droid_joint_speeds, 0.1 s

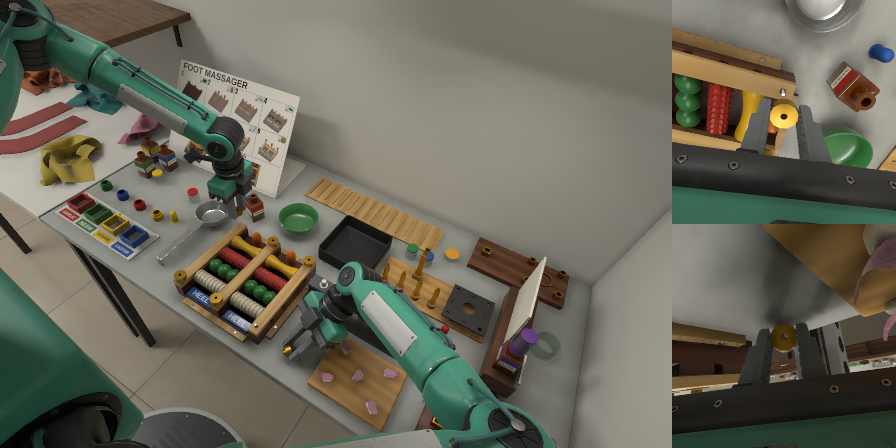R joints 78 47 -103 104 122 -78 75, 409 -165 22, -63 32 -70, -45 -89 0, 24. L joints 115 28 -130 103 107 -60 162, 573 147 113, 0 0 -100, 99 16 0, 26. Torso joints 600. Base. Camera 149 -403 780, 59 36 -73, 58 -81 6

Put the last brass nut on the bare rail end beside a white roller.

[0.30, 0.08, -0.14, 0.60, -0.89, 0.37, 0.70, 1.00, 0.00, 0.00, 0.00, 0.00, 0.00, 0.00, 0.00, 1.00, 0.000, 0.000, 0.000, 0.00]
